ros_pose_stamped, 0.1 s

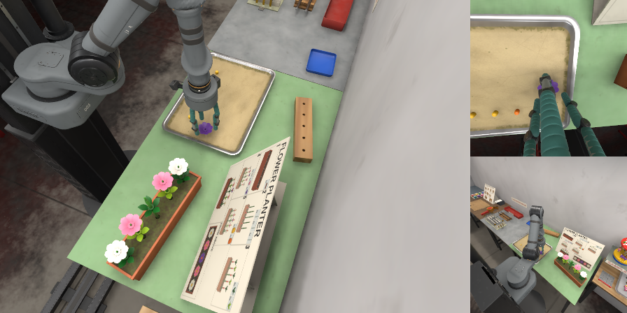R 427 152 41, 1 0 -100, 66 -75 0, 60. Base. Camera 715 -353 871, -15 45 -88, 93 37 3
pose: {position: {x: 0.4267, y: 0.1519, z: 0.0412}, orientation: {x: -0.936, y: -0.352, z: -0.003, w: 0.000}}
gripper: {position: 0.0602}
base: {forward: 0.0000, left: 0.0000, turn_left: 0.000}

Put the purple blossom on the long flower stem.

pose: {position: {x: 0.4265, y: 0.1520, z: 0.0284}, orientation: {x: -0.936, y: -0.352, z: -0.003, w: 0.000}}
base: {forward: 0.0000, left: -0.0002, turn_left: 0.000}
